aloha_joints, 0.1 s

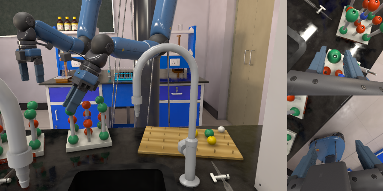R joints 5 11 103 0 -113 1, 488 -250 1002, 0 0 -100, -10 -99 0, 94. L joints -14 11 86 12 -66 158, 592 44 947, 45 -30 -84, -56 -83 0, 42. Torso joints 820. Base. Camera 1067 521 1135, -88 -40 -24, -41 91 -1
[-0.247, 0.188, 1.500, 0.205, -1.149, 2.758, 0.44, 0.086, 0.184, 1.794, 0.002, -1.979, 0.017, 1.00, 0.820, 0.000, 0.000, 0.000]

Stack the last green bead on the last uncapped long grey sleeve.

[-0.219, 0.166, 1.595, 0.219, -1.233, 2.729, 0.44, 0.085, 0.183, 1.795, 0.001, -1.980, 0.017, 1.00, 0.820, 0.000, 0.000, 0.000]
